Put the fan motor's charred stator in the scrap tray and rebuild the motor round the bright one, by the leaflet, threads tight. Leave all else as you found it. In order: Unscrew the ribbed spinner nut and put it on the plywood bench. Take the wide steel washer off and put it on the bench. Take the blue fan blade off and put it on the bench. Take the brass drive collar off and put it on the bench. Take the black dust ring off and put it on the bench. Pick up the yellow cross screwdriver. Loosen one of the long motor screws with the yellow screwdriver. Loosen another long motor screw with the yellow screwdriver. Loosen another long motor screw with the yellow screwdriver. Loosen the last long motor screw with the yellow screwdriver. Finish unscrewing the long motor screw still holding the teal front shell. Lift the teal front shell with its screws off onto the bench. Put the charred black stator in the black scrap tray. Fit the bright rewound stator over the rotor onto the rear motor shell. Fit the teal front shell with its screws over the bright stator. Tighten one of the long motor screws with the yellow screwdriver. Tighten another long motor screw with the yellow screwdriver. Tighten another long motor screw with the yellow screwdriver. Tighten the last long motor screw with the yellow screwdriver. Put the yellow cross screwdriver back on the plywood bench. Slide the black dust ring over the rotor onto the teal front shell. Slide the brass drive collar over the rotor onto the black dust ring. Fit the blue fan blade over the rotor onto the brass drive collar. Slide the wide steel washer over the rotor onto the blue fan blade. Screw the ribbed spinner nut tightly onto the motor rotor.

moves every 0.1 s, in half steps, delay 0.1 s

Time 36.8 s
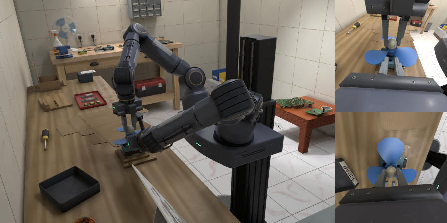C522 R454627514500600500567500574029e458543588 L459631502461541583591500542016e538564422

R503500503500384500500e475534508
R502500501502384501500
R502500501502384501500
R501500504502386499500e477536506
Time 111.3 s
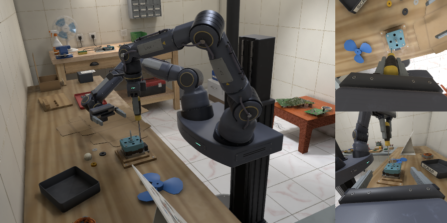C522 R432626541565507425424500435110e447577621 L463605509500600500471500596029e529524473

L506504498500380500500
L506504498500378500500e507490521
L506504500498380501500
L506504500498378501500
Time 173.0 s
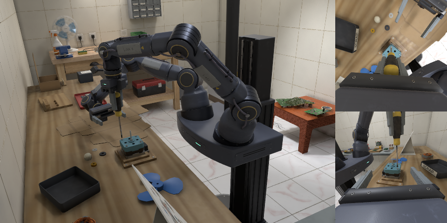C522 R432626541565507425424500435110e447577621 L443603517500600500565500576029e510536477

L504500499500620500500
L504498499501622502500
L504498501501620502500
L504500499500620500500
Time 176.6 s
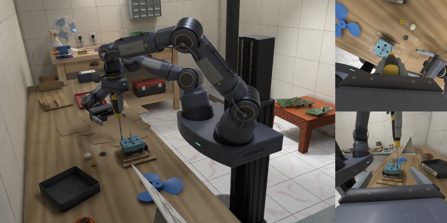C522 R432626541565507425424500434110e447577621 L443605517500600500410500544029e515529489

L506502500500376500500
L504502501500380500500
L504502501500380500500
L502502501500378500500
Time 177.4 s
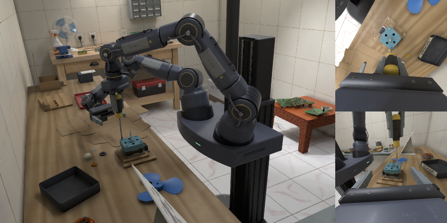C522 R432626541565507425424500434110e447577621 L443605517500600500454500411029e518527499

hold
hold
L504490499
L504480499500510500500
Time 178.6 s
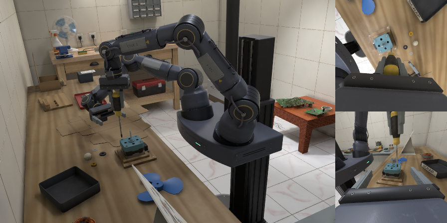C522 R432626541565507425424500435110e447577621 L443602517500600500401500514029e516528490

L501500498502620499500
L502498499502618499500
L502498499501622502500
L502498499501622502500e487516472
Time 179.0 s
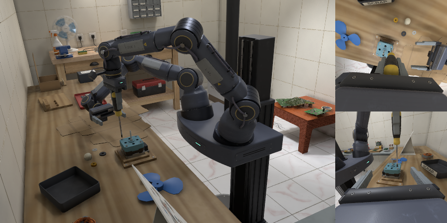C522 R432626541565507425424500435110e447577621 L443602517500600501459500591029e513531483

L502500499500622500500
L502500499500620500500
L502500501500620500500
L504498501500620500500
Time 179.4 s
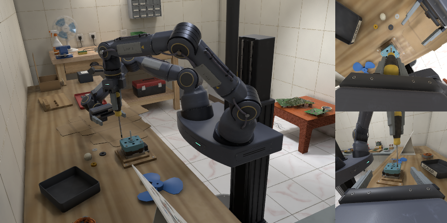C522 R432626541565507425424500435110e447577621 L443602517500600500546499589029e511535478

L504498501501622502500
L504500499501618502500e486522477
L504500501500618500500
L502498499500620500500
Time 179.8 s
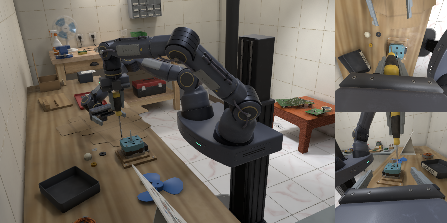C522 R432626541565507425424500435110e448577621 L443603517500600500598500519029e508539474

L504498501501622502500
L504498501501620502500
L504500499500622500500
L504500499500620500500e485526481
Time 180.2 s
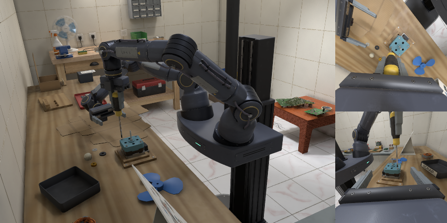C522 R432626541565507425424500435110e448577621 L443603517500600500576500435029e506542471

L503498497501622502500
L505498497501620502500
L506500498500620500500
L504500499500610500500
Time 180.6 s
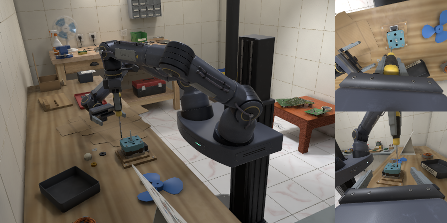C522 R432626541565507425424500435110e447577621 L443603517500600500507500400029e504546467

L502508499500568500500e487522491
L502514499500520500500
L504510499500456500500
L504502499500406500500
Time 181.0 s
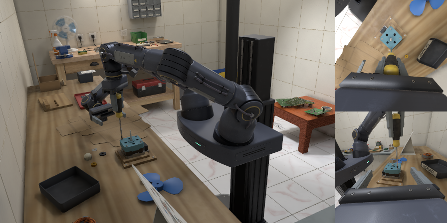C522 R432626541565507425424500434110e447577621 L443605517500600500460500408029e503549466

L502502499500382500500
L502502499500380500500
L502502499500378500500e506484515
L502502499500378500500
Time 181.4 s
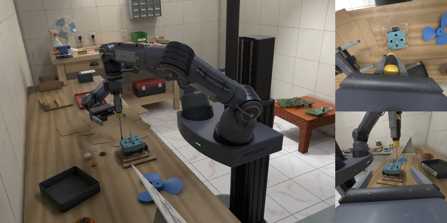C522 R432626541565507425424500434110e447577621 L443605517500600500543501410029e505544469

L500502500499378498500
L500502500499378498500
L502502499500378500500
L503502497500380500500
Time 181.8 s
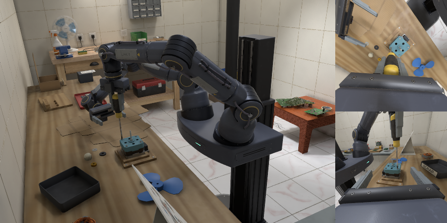C522 R432626541565507425424500434110e447577621 L443604517500600500594500467029e507541472

L501502498500378500500e506486517
L501502498498376501500
L501502498498380501500
L503502497500378500500
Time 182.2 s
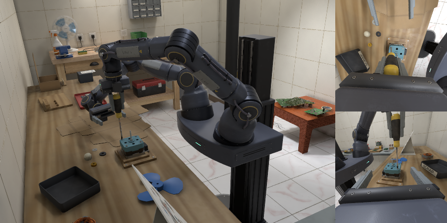C522 R432626541565507425424500434110e447577621 L443604517500600500579500561029e510536477

L503502497500376500500
L503502497500376500500
L503502497499376498500e506490523
L503502497499378498500
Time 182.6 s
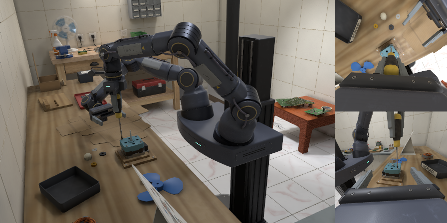C522 R432626541565507425424500434110e447577621 L443604517500600501501499600029e512532482

L504502499500378500500
L506502498498378501500
L506502498498378501500
L504502499499378498500
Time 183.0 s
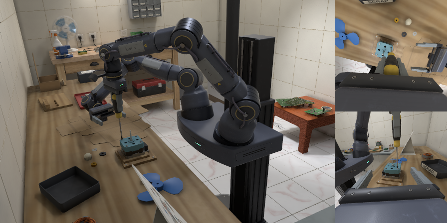C522 R432626541565507425424500434110e447577621 L443604517500600500422499563029e515529488

L504502499499378498500e504494524
L504502501500378500500
L506502500500378500500
L504502501500376500500
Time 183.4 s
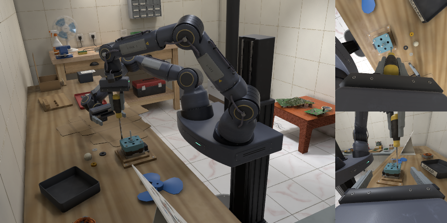C522 R432626541565507425424500434110e447577621 L443604517500600500402500479029e516527493

L502502501500376500500
L502502501500386500500
L502502499500428500500
L502502499500472500500
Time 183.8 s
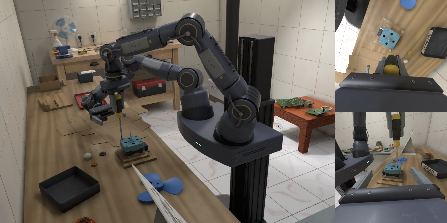C522 R432626541565507425424500434110e447577621 L443604517500600500450500413029e518527499

L504502499500494500500
hold
L504500499
L502490499
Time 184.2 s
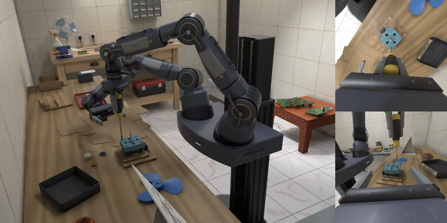C522 R432626541565507425424500434110e447577621 L443604517500600500455500411029e518526500

L502480499500508500500
L504482499500550500500
L503492497500594500500
L501498498500616500500
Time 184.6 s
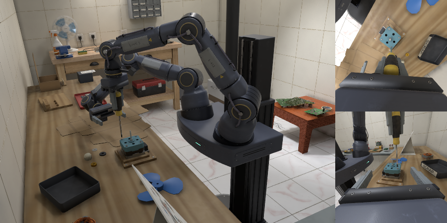C522 R432626541565507425424500434110e447577621 L444602517500600500434500425029e518527497

L501498498501620502500
L501498498502620501500e490510463
L503498497502618499500
L501498498500620500500
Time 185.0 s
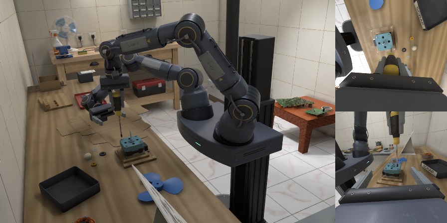C522 R432626541565507425424500435110e447577621 L443602517500600501400500504029e516528490

L502498499500620500500
L502500499500620500500
L502500499500620500500
L502498499501620502500
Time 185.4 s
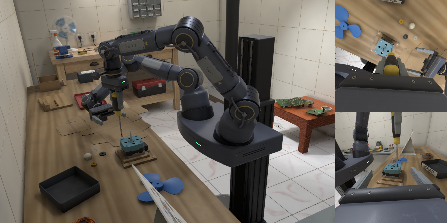C522 R432626541565507425424500435110e447577621 L443602517500600500440500580029e514530485

L502498499501620502500e486518471
L502500499500622500500
L502500499500620500500
L502498501500618500500
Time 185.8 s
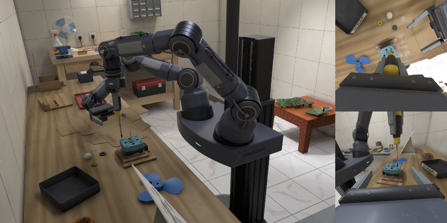C522 R432626541565507425424500435110e448577621 L443602517500600500526500596029e511534479

L504498501500620500500
L502500501500622500500
L504500501501618502500
L504498501501622502500
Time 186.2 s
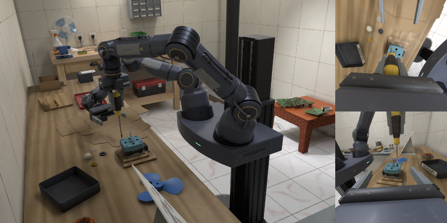C522 R432626541565507425424500435110e448577621 L443602517500600500591500540029e509537475

L504498499500622500500e484524477
L504500499500622500500
L504500499500618500500
L504498499501620502500
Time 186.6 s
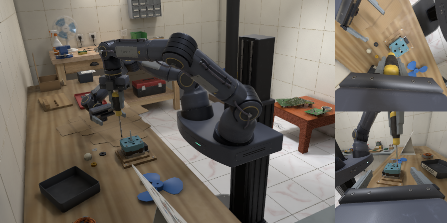C522 R432626541565507425424500435110e447577621 L443602517500600500588500453029e507541471

L504498499501622502500
L504498499500622500500
L504500499500620500500e483528484
L504500499500618500500
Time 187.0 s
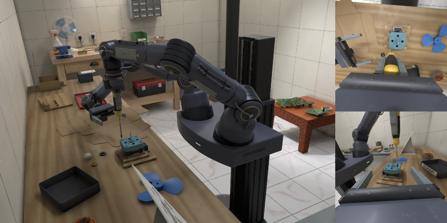C522 R432626541565507425424500435110e447577621 L443602517500600500518500402029e504546468

L503500497500612500500
L504506499500572500500
L504512499500518500500
L504510499500454500500
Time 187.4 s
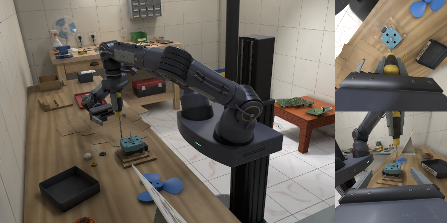C522 R432626541565507425424500435110e447577621 L443604517500600500456500410029e503549466

L502504499500404500500
L502502499500382500500e507486513
L502502499500380500500
L502502499500378500500
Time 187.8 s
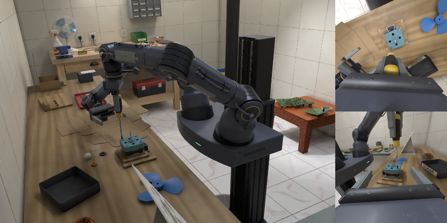C522 R432626541565507425424500435110e447577621 L443604517500600500522500402029e505545468

L502502499500378500500
L502502499498378501500
L500502500498380501500e505484517
L499502498500380500500
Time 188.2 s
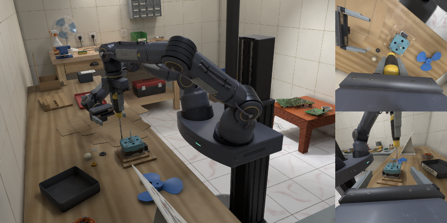C522 R432626541565507425424500434110e447577621 L443604517500600500590500457029e507541472

L501502498500380500500
L501502498500378500500
L501502498498378501500
L501502498498380501500
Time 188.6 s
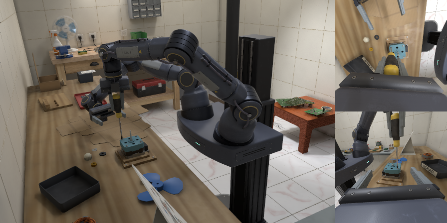C522 R432626541565507425424500434110e447577621 L443604517500600501590500543029e509536476

L503502497498380501500
L503502497500380500500e507490519
L503502497500376500500
L503502497500376500500
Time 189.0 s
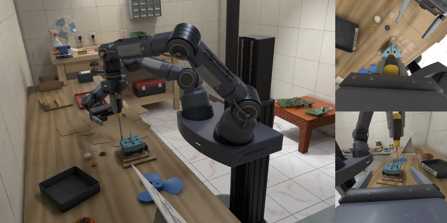C522 R432626541565507425424500434110e447577621 L443604517500600501523499597029e512533480

L503502497500376500500
L504502499498378499500
L504502499498380499500
L506502498500380500500
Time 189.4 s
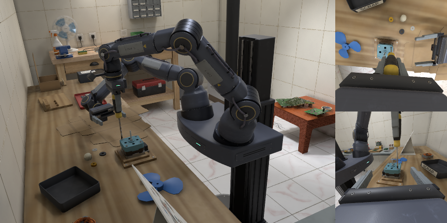C522 R432626541565507425424500434110e447577621 L443604517500600500438500578029e514530487

L506502498500378500500
L506502498500378500500
L504502501499378498500e505494526
L504502501500376500500
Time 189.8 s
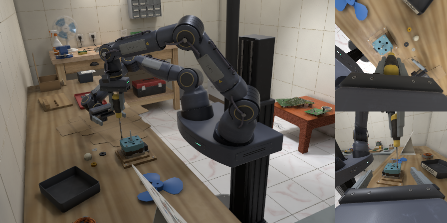C522 R432626541565507425424500434110e447577621 L443604516500600501400500500029e516528492

L504502501500380500500
L504502501500380500500
L502502501500386500500
L502502501500430500500
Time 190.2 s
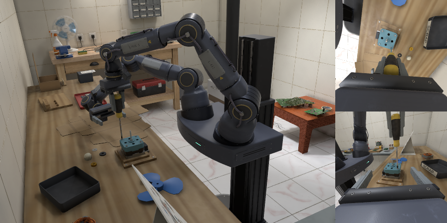C522 R432626541565507425424500434110e447577621 L443604517500600500437500423029e518527499

L502502499500472500500
hold
hold
L504490499
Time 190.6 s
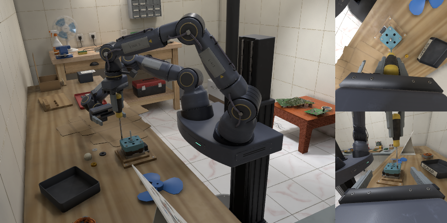C522 R432626541565507425424500434110e447577621 L443604517500600500455500411029e518527500

L504480499500508500500
L502482499500548500500
L502492499500592500500
L501498498500614500500
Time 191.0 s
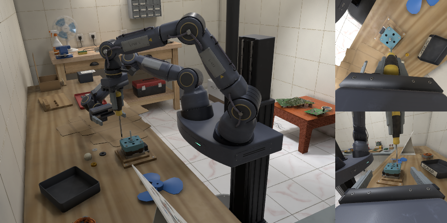C522 R432626541565507425424500434110e447577621 L443602517500600500435500424029e518527497

L503498497501618502500e491508465
L503498497501616502500
L501498498500616500500
L502500499500616500500
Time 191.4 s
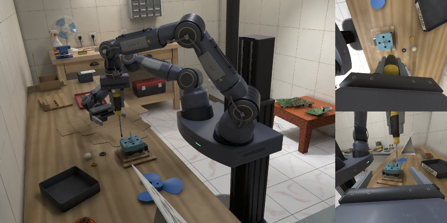C522 R432626541565507425424500435110e447577621 L443602516500600500400500501029e516528491

L502500499500616500500
L502498499500616500500
L502498499500616500500
L502500499500618500500
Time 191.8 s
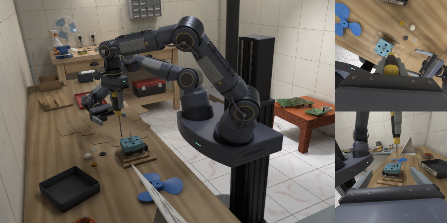C522 R432626541565507425424500435110e447577621 L443602517500600500428500569029e515530487

L502500499500616500500e484516471
L502498499500618500500
L502498499500616500500
L502500501500616500500
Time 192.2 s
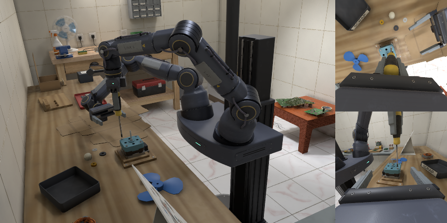C522 R432626541565507425424500435110e447577621 L443602517500600500507500600029e512532481

L502500499500616500500
L502500499500618500500
L502498501500616500500
L504498501500618500500
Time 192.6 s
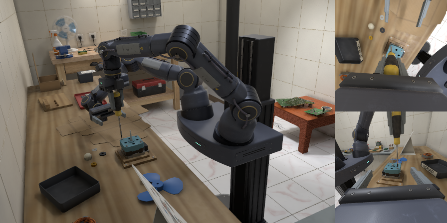C522 R432626541565507425424500435110e447577621 L443602517500600500586500551029e509536476

L504498501501618502500e488522476
L504500499502616499500
L504502499500608500500
L504506499501568502500
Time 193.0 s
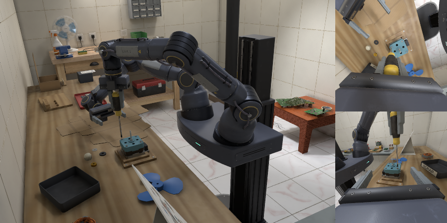C522 R432626541565507425424500435110e447577621 L443602517500600500594500466029e507541472

L504512499500518500500
L502510499500458500500
L502504499500412500500
L501502498500394500500
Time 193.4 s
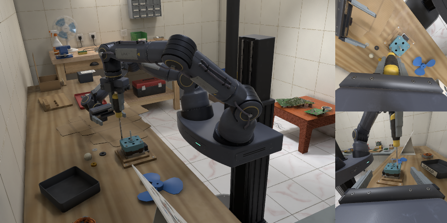C522 R432626541565507425424500434110e447577621 L443604517500600500595500469029e508540473

L501502498500390500500
L501502498498386501500e506488517
L501502498498390501500
L503502497500388500500
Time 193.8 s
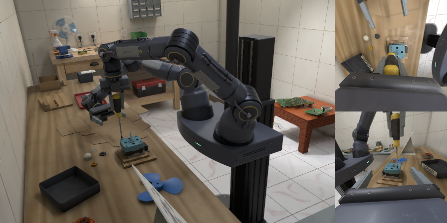C522 R432626541565507425424500434110e447577621 L443604517500600500588500548029e509536476

L503502497500388500500
L503502497498386501500
L503502497498390501500
L503502497500390500500
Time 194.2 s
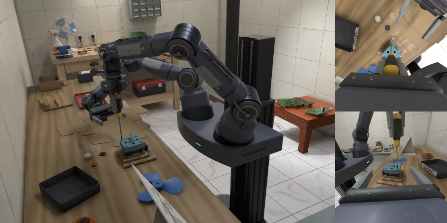C522 R432626541565507425424500434110e447577621 L443604517500600500525500597029e512533481

L503502497500388500500
L503502497500390500500
L506502498500396500500e505494517
L504502499500434500500
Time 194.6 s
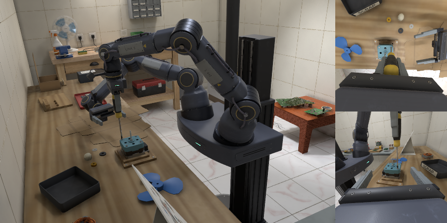C522 R432626541565507425424500434110e447577621 L443604517500600501455499589029e514531485

hold
L503502497500496500500
hold
L504500499
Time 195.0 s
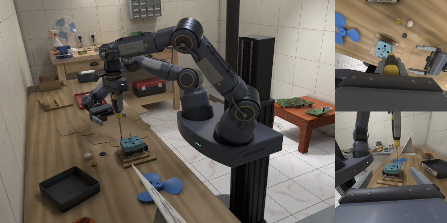C522 R432626541565507425424500434110e447577621 L443604517500600501431499572029e514530486

L504490499
L504480499498506501500
L509478502500536500500
L516484504500570500500
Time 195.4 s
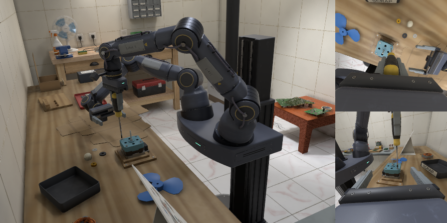C522 R432626541565507425424500434110e447577621 L443602517500600500434500575029e515530486

L518492506500594500500
L521496509500606500500
L523500509500610500500
L523498509500614500500
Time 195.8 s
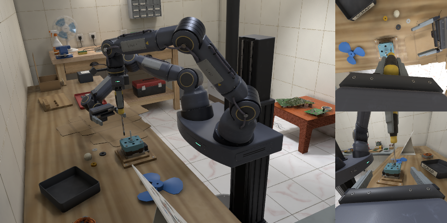C522 R432626541565507425424500434110e448577621 L446601518500600500489500599029e515530482

L520498507500612500500
L520498507500612500500
L521498509500612500500e493512473
L523498509500614500500
